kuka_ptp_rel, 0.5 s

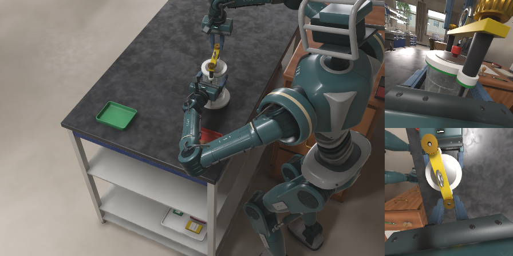R joints 106 5 -94 65 -74 95 -59, 517 8 253, -1 0 -100, 88 47 -1, 24. L joints 49 50 -74 99 -1 26 -120, 490 52 149, 32 -95 2, -95 -32 0, 89. Torso joints 396. Base. Camera -422 1081 1415, 47 -46 -76, -72 -69 -3

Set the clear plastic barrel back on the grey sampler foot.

R: PTP_REL {A1 2.19, A2 -0.01, A3 -3.66, A4 0.45, A5 3.32, A6 -2.45, A7 63.58}
R: GRIP(16.2)
L: PTP_REL {A1 -0.03, A2 0.05, A3 0.02, A4 0.08, A5 0.01, A6 -0.02, A7 -0.04}
L: GRIP(80.0)
